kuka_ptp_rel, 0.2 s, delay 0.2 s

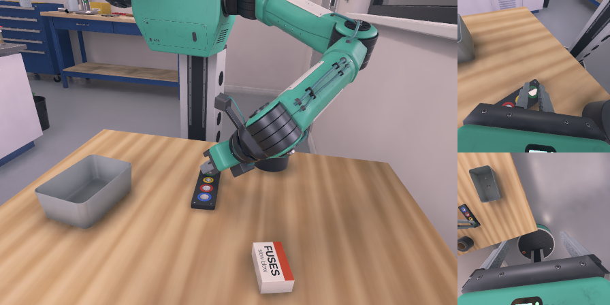R joints 108 25 -89 94 -74 97 -111, 574 -66 326, 0 0 -100, 0 -100 0, 110. L joints 69 51 -86 73 127 -84 73, 584 303 28, -36 -64 -68, -87 49 -1, 19. Torso joints 611. Camera 1092 480 353, -85 -23 -47, -29 95 6

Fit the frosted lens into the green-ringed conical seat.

L: PTP_REL {A1 -0.10, A2 0.00, A3 0.04, A4 -0.15, A5 0.07, A6 -0.06, A7 -0.17}
L: GRIP(27.4)
